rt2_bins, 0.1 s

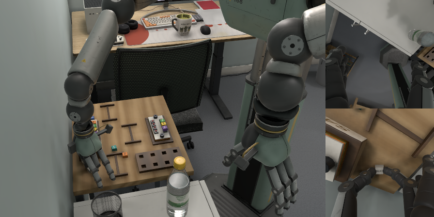R 631 -179 839, 1 0 -100, -8 100 0, 12, tips 0 -16 145, 23 88 140, 0 14 147, -23 84 142. L 484 309 1095, 0 0 -100, 0 -100 0, 126, tips 0 76 145, 23 -74 147, 0 -74 147, -23 -74 147. Camera 935 525 1629, -53 -60 -60, -76 65 1

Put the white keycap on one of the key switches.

0 128 128 135 128 128 128 254 128 128 128 128 128 128 128 128 128 128 128 128 128 128 128 128 128 128 0 128 128 128 128 128 128 128 128 128 128 128 128
